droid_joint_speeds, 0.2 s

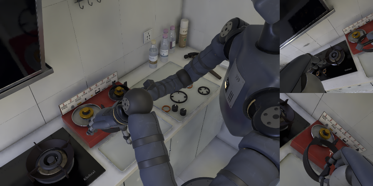R joints 29 16 -47 99 -4 -102 78, 530 -131 174, -2 1 -100, 79 -61 -2, 10, tips 15 31 124, 15 66 125, 7 45 63, -10 43 56, -22 42 50. L joints 63 46 -46 123 61 -91 38, 495 150 435, 0 0 -100, -91 41 0, 96, tips 15 12 123, 21 -106 124, 4 -106 125, -13 -107 122, -28 -104 102. Torso joints 875. Base. Camera 357 603 1026, 8 -73 -67, -100 -8 -3

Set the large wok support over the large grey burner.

[0.36, 0.00, 0.20, -0.40, 0.22, 0.18, -0.23, 1.00, 0.000, 0.000, 0.000, 0.000, 0.000, 0.000, 0.000, 0.000, 0.000, 0.000, 0.000, 0.000, 0.000, 0.000, 0.000, 0.02, -0.01, 0.00, -0.01, 0.01, -0.01, 0.00, 0.00, 0.000, 0.000, 0.000, 0.000, 0.000, 0.000, 0.000, 0.000, 0.000, 0.000, 0.000, 0.000, 0.000, 0.000, 0.000, -0.006, 0.000, 0.000, 0.00]
